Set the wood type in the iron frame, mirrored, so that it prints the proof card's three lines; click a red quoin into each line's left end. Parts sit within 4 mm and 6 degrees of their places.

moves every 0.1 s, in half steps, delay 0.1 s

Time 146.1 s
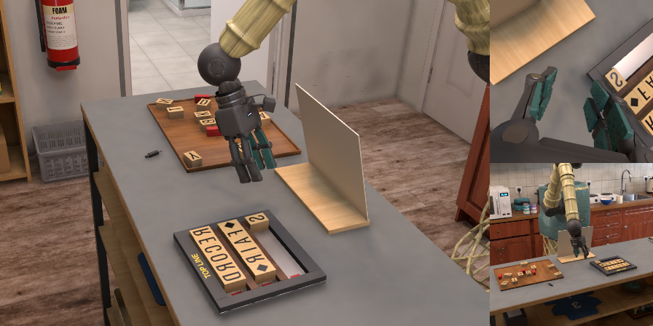C530 R516661529538591482458500409052e572519554

R488500620502424500500
R486502620502424500500
R486506618502426500500
R487510608500432500500
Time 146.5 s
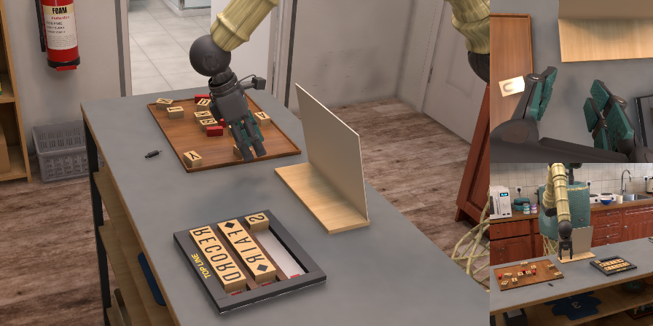C530 R513662555542591505513500401052e569520564

R489514592500442500500
R490516563502458502500
R494514537502474502500
R498508516502486500500
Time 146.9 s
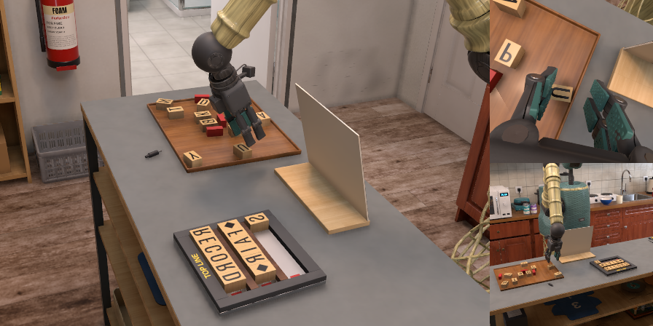C530 R510664574536591522552499415052e567520572

hold
hold
R502500500
hold
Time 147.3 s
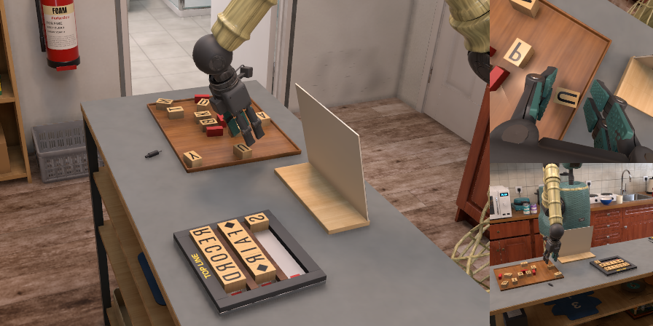C530 R510665577535591524558500418052e566521572

hold
R500512498500502502500
R502522498
R502524500500502500500
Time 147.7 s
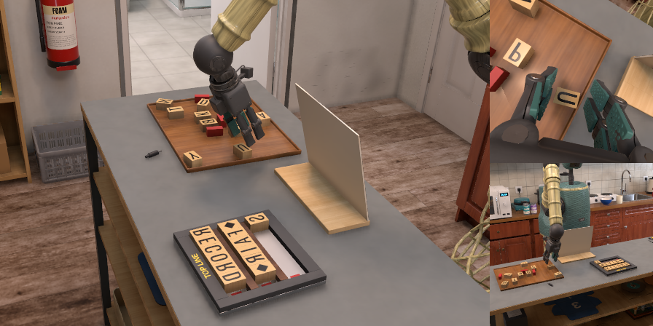C530 R510666577534591524557500418052e566521572

R500520500
R500516500
R500512500
R502506498
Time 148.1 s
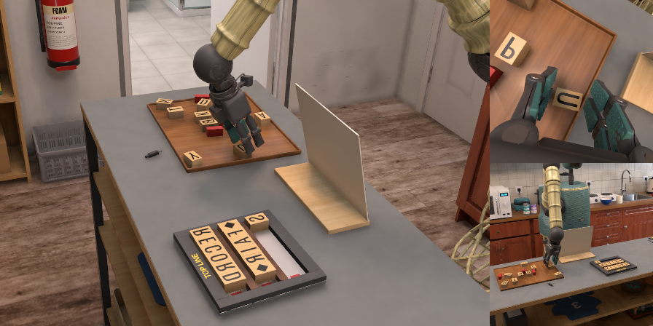C530 R510671577535591524556500417052e563524571

hold
hold
R500498500500500500479
hold
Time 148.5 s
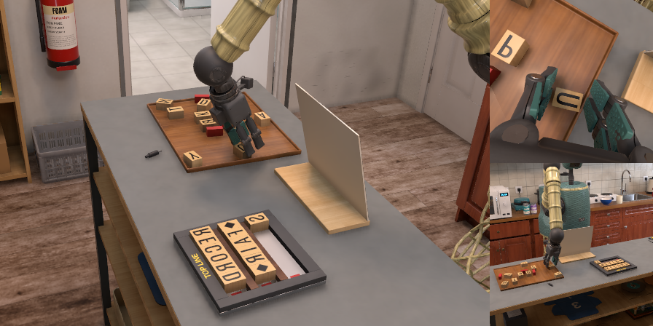C530 R510672577535591524556500417052e563524571

hold
hold
hold
hold
R500482500
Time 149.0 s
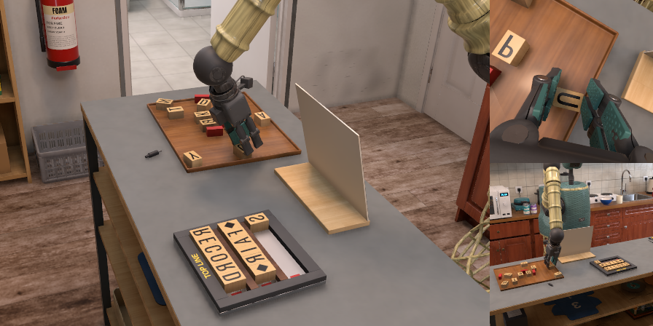C530 R510672577535591524556500417041e563524571

R502462498500502500500
R504450483500510500500
R508450463500520500500
R511460433498536498500
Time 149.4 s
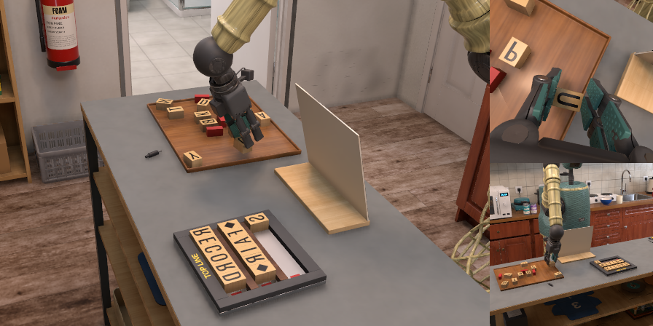C530 R511666575535591523554500416041e567521571

R517474408496552496500
R519488388494564497500
R520496375494572499500
R519498369494576501500
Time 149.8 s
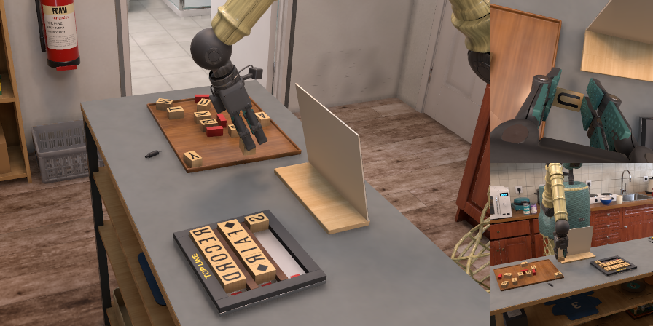C530 R514659557542591507521498402041e570519566

R519500367492576501500
R519500369492576501500
R517500372492576501500
R517502372494576503500e534486456
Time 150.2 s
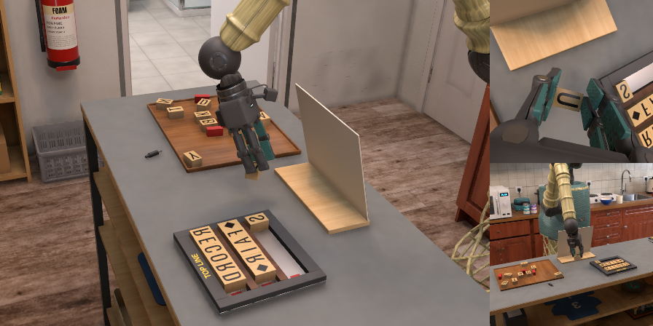C530 R517659529538591481466494406041e573517559

R516504372494574505500e537486450
R513508384494568505500e533488452
R510512403496558504500e526494459
R507516431496542504500e515500472
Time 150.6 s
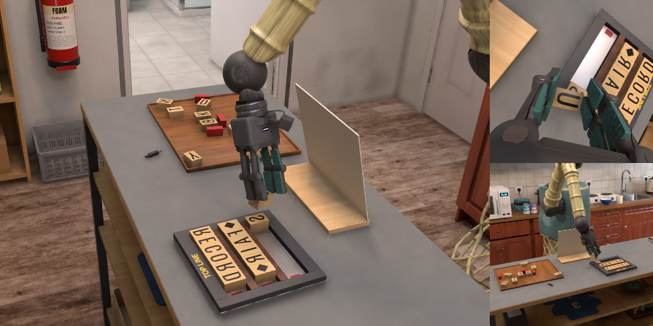C530 R521661502520590462423490437041e581515548

R506514459498526502500e506502483
R502508482498512502500e502502496
hold
hold
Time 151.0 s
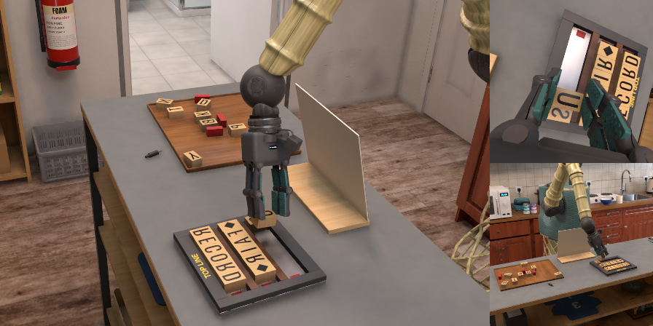C530 R521663491509590457411488455041e583515543

hold
R502500498
R502504498
R500510500
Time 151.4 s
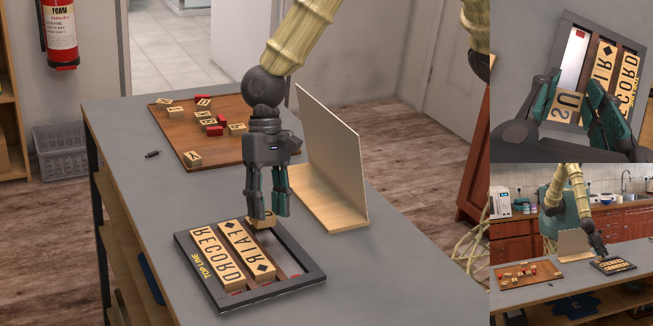C530 R522663491509590457411487455041e583515543

R500512500
R500512500
R500510500
R500510500
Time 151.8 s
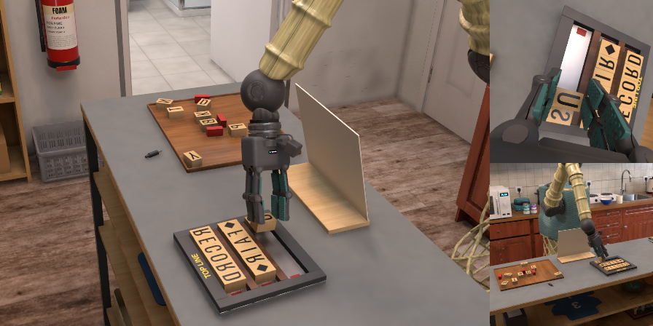C530 R521666491509590457411487455041e581516543

R502510500
R504508500
R504504502500502500500
R504502504502502496500
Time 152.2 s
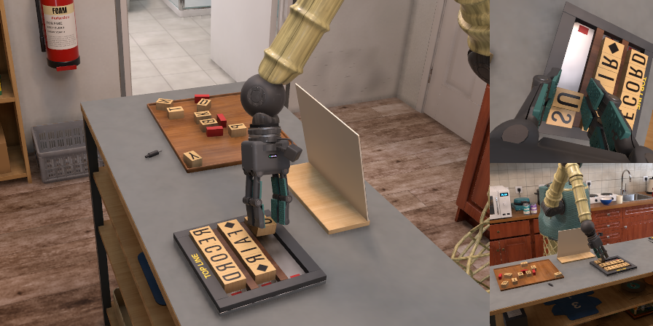C530 R522668491509590457412487455041e580517543

R500504500505500489500
R498508498507500485500
R496510498507500487500
R496510502507500491500
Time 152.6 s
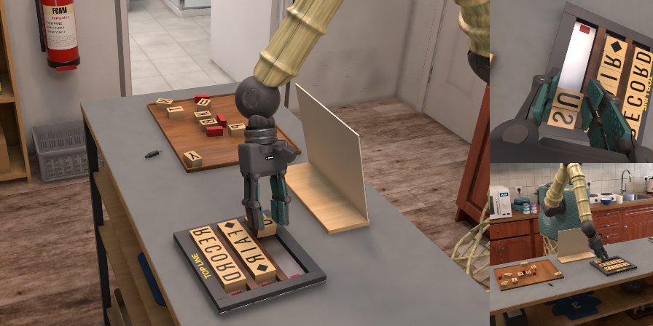C530 R521669491514590460411494456041e579519539

R496508502503500494500
R498508502500500498510
R498504502500500500504
hold
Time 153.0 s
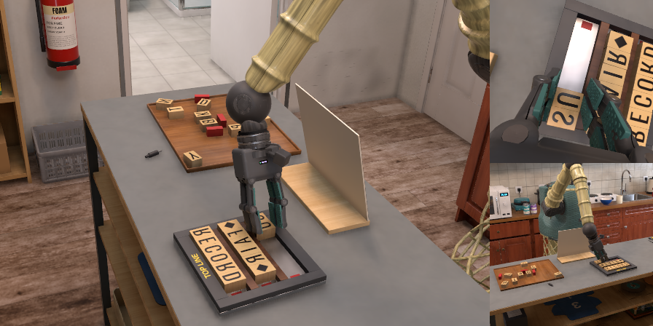C530 R521671492519591462410500455041e578522536

R500500500
hold
hold
hold
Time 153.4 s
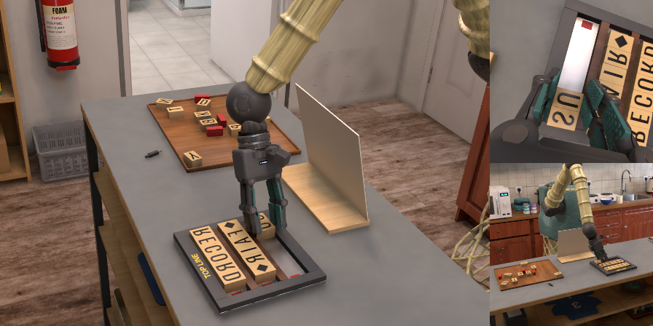C530 R521671492519591462410500456043e578522536

hold
R500484498
R498470500500498500500
R495462513500492500500
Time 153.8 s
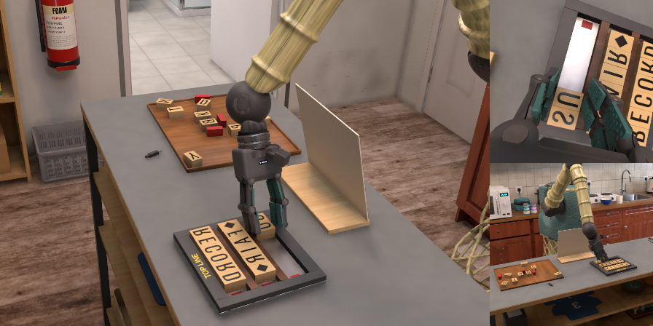C530 R520670492519591462410500455045e579522536

R489462531500486500507
R477472556500474500500
R470482579500460500500e472504539
R459492596500452500500e458512546
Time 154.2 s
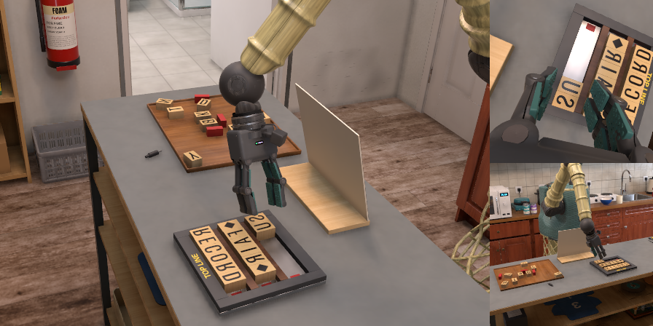C530 R518662498523591465416500445052e580519540

R456498607500448500500e453520551
R455502611500446498500
R453500613502446500500
R453500613502446500500
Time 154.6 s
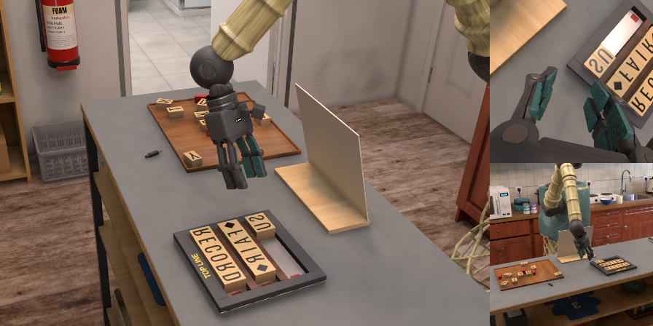C530 R509661521534590475442499418052e570522552

R455500611502444500500
R453500611500444500500
R451500611500446500500
R449500614502446500500
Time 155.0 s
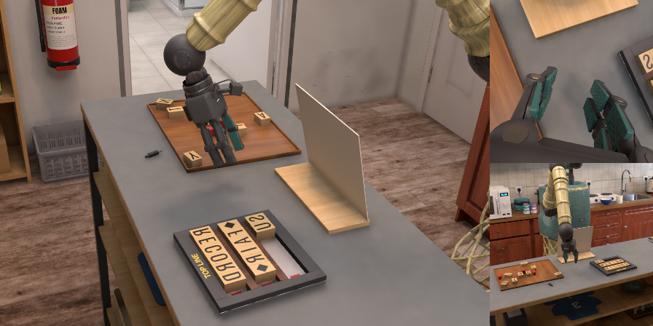C530 R498661546541591491480499402052e562527563

R449500614502444502500
R449500614502444502500
R449500614502444500500
R449500612500446500500
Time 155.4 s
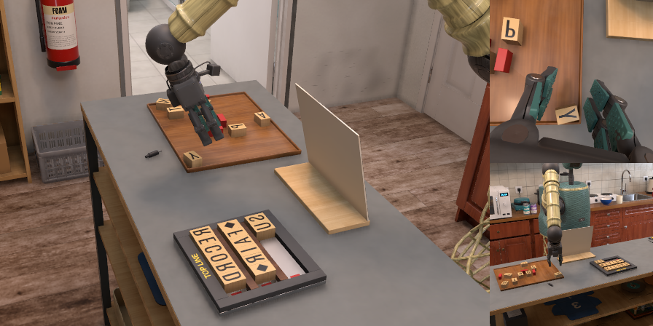C530 R487661571542591508520500402052e556532574

R447500612500446502500
R447500612502444502500
R447500610502444502500
R444500608500444502500
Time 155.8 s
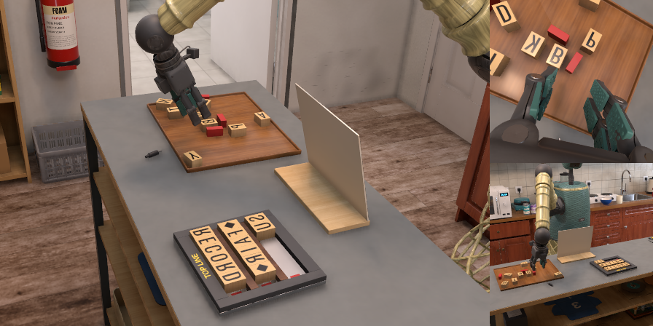C530 R476661596535590524557499418052e552537584

R445500610500444502500
R443502610500444502500
R444504606502446502500
R449508595502450502500
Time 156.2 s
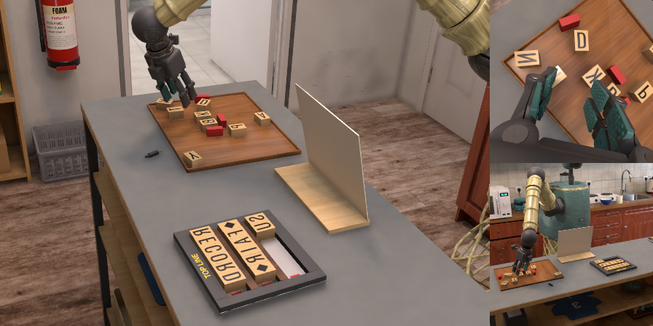C530 R464662620523591536585499448052e550541597

R456512581500456502500
R469514557500470504500
R481512532500482504500
R491506511500490502500
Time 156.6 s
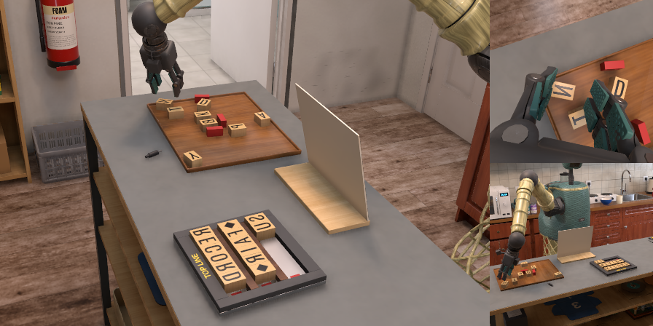C530 R455664638511591541597499476052e549545607

R498500500
hold
hold
hold
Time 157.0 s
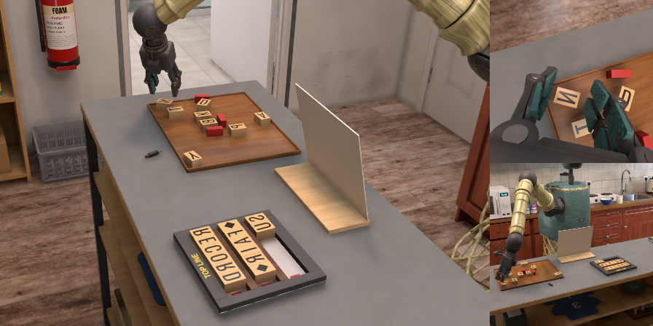C530 R454665640508591541598500480052e549546608

hold
R502510500
R504520500
R502524500
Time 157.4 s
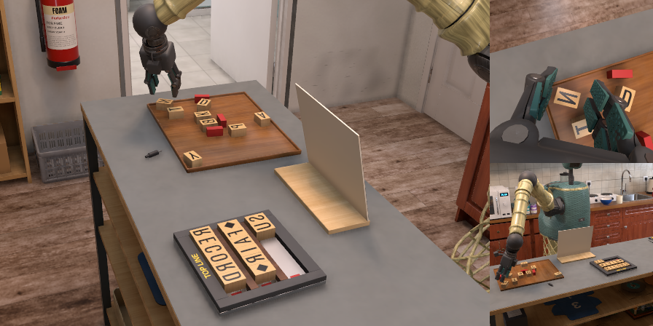C530 R454666640508591541598500480052e548546608

R500520498
R500514498
R502510498
hold
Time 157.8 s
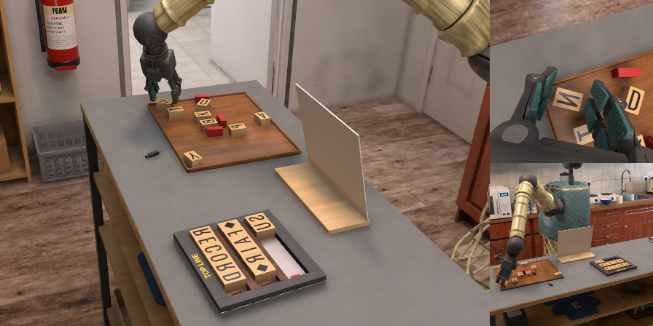C530 R454671640508591542598500480052e547549608

hold
R502498500500500500479
hold
hold
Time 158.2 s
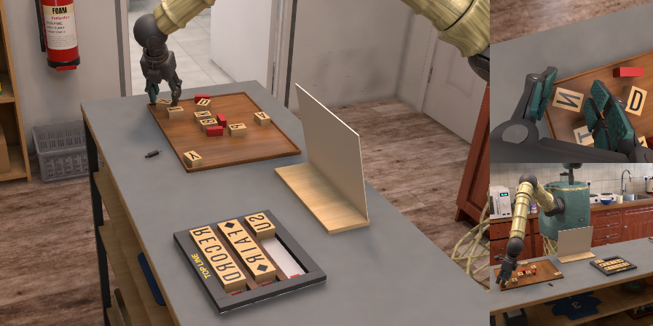C530 R454672640508591541598500480051e546549608

hold
hold
hold
R500480498
R502462496
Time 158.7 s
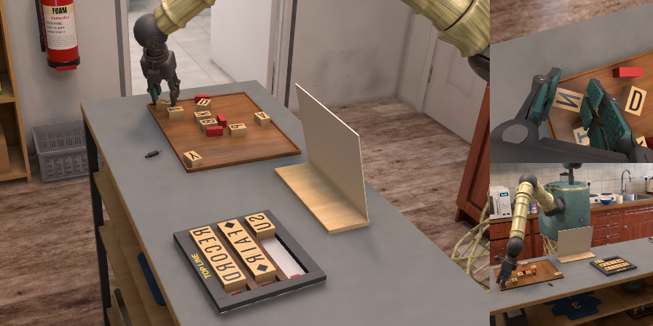C530 R454672640508591541598500480041e546549608

R508450483500506500500
R519448468500516500500
R532458441500528498500
R544472417500540498500
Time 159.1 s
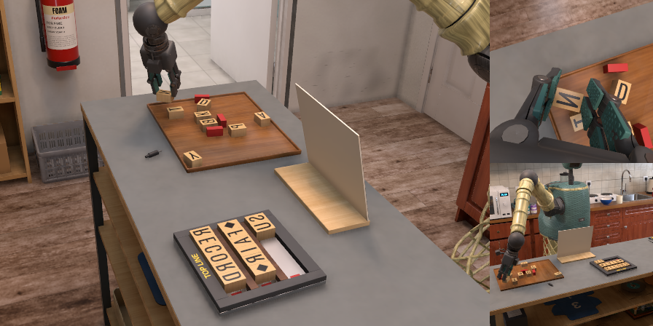C530 R455663637510591541597500475041e549544606

R554486398500548496500
R559494388500552496500
R561500383498554496500
R561500381498556496500e505488453
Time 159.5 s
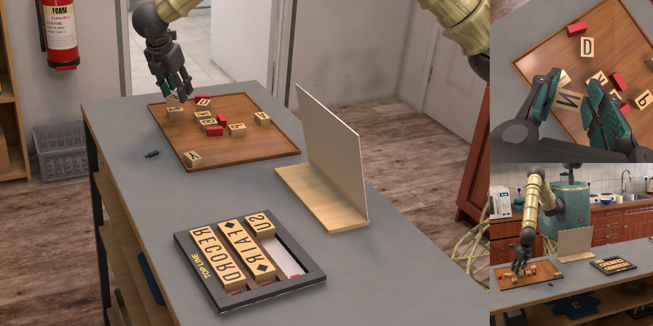C530 R466659616524591535584499445041e551538593

R560500379496556496500
R558500380496556496500
R558498380496556496500
R558498380496556496500
